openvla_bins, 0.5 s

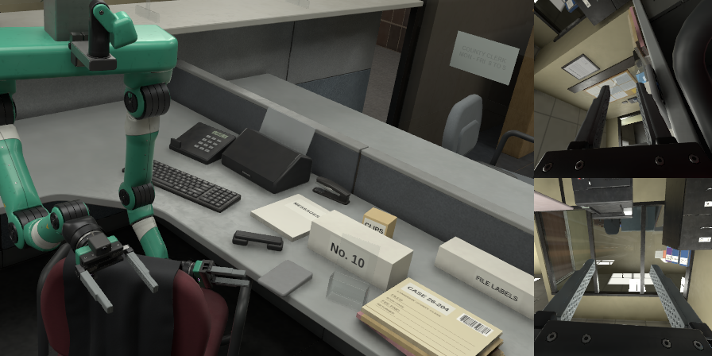R -247 212 1191, 61 55 -57, 78 -30 55, 80. L -66 281 1846, 95 5 -30, 18 69 71, 37. Base. Camera 1111, 12 -89 -44

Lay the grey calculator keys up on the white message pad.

128 128 128 128 128 128 255 130 135 146 89 69 126 119 128 128 128
